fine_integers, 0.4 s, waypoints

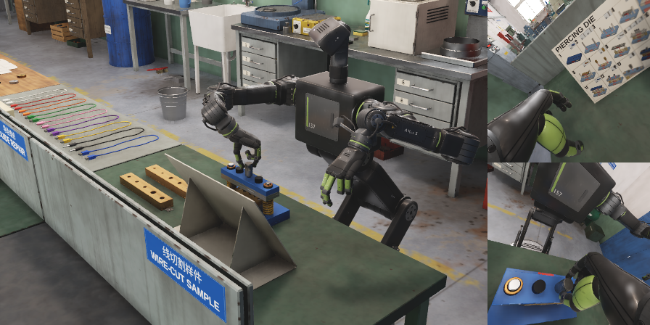R 438 3 174, -1 0 -100, -91 42 1, 13, tips 15 27 125, 15 67 126, 6 44 74, -10 40 66, -22 39 60. L 439 396 210, 0 0 -100, -100 -1 0, 68, tips 15 -5 124, 24 -88 126, 6 -89 125, -10 -40 66, -21 -39 59. Base. Camera 1504 1344 939, -56 -72 -41, -78 63 -3
43767,297,17364,16848,-26388,-16,1315,1520,2724,12454,1518,6718,12604,649,4360,7405,-1031,4026,6591,-2169,3907,5955,43874,39582,20954,22317,-22078,-39,6830,1544,-527,12411,2364,-8836,12552,613,-8877,12541,-1002,-4004,6602,-2122,-3920,5947,0,0,0

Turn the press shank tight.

43771,244,17242,15851,-27048,205,0,1498,3199,12325,1566,5898,12419,640,4387,7349,-1033,4030,6598,-2147,3934,5954,43875,39589,20941,22326,-22076,-56,6791,1535,-469,12398,2353,-8902,12543,609,-8859,12539,-1010,-4012,6561,-2130,-3931,5946,3,14,1
